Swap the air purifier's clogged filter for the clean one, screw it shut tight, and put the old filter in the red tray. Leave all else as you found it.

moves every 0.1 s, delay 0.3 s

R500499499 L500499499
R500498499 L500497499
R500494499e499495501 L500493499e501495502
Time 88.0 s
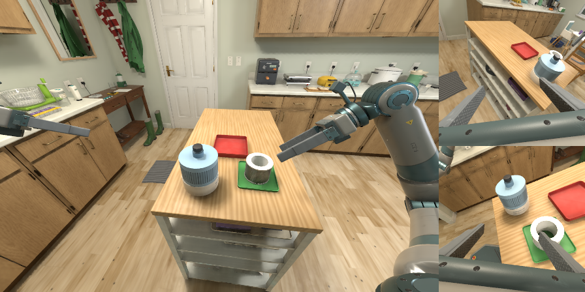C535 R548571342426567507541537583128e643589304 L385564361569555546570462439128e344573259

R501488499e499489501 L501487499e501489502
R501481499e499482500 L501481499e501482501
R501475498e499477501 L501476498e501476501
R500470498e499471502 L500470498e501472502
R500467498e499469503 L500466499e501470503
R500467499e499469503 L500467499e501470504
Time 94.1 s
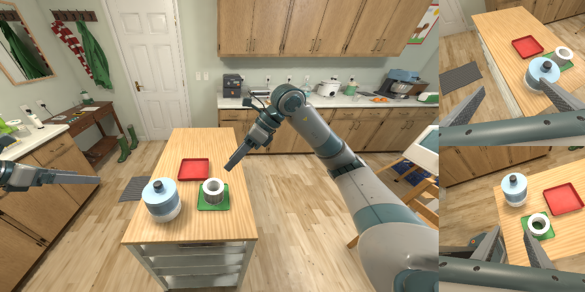C535 R501591348452588498531519593056e603584341 L377607339526575561596489473128e336574220

R442524508503492489500e436481521 L495528482498492507500
R442524508503492489500e435479517 L497515489499495504500
R442523508504492489500 L499506495
R443522508504492489500
R442523507503492489500
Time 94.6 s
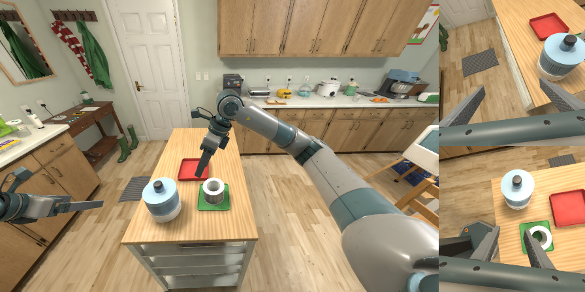C535 R477600351468595496522512597056e575575352 L375622331509579561599500486128e336572212

R442523508503492488500e426480499 L502499499
R442523508503492488500e425478494
R443521509503493489500e424479489
R446521507503493490500
R455517506503494492500
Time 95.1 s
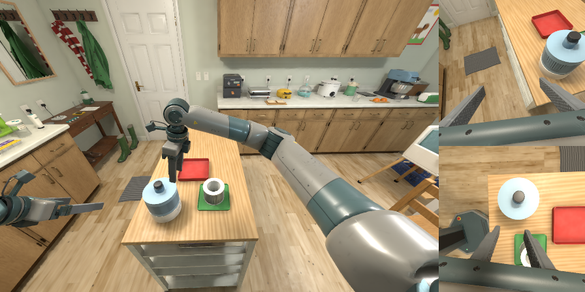C535 R452612355487599497511504599056e542567353 L375623331508579561599500486128e336572211

R466513505502495494500
R481507503
R493503501501499500500
hold
hold
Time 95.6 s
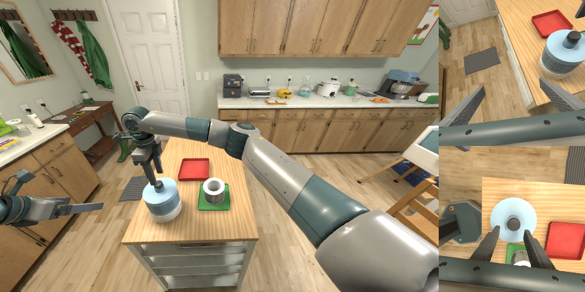C535 R433618358501600499502501600056e517562346 L375622331508579561599500486128e337572212

R501499499
R500499498500500500500
hold
L501498498
L502498498
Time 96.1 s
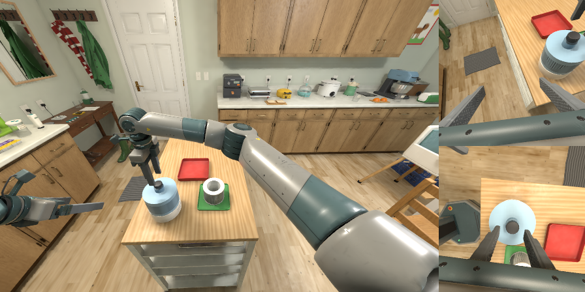C535 R432619358500600500502500600056e516562346 L375622331508579561599500486128e336572212

hold
hold
hold
R501512500
R502524501
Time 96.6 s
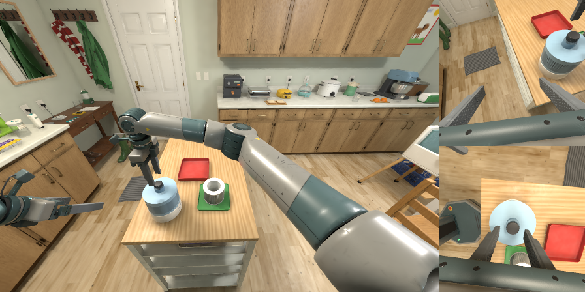C535 R432619358500600500502500600056e516562346 L375622331508579561599500486128e336572212

R502532501
R502529501
R502518500
R502508499
hold
hold
